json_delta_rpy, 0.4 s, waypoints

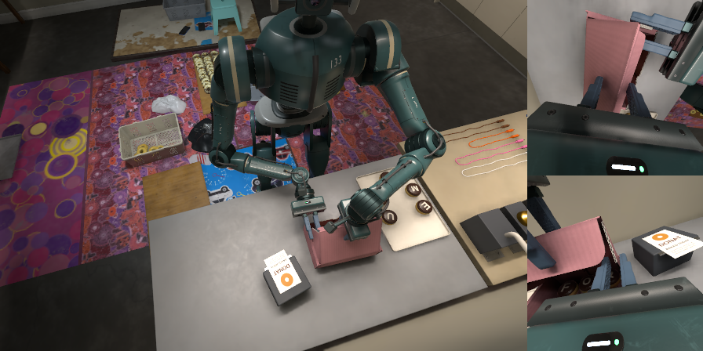R 483 -25 111, 99 4 -14, 4 -100 -3, 17. L 491 61 157, 0 1 -100, -100 -6 0, 44. Base. Camera 688 -209 946, -48 5 -88, 14 99 -2

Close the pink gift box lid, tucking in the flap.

{"right": {"position": {"x": -12.1, "y": 1.8, "z": 1.0}, "rotation": {"roll": 0.5, "pitch": 0.3, "yaw": -1.0}}, "left": {"position": {"x": 0.2, "y": 0.6, "z": -3.0}, "rotation": {"roll": 0.1, "pitch": 0.0, "yaw": 0.0}, "grip": 0.39}, "base": {"forward": -0.1, "left": 0.1, "turn_left": 0.0}}
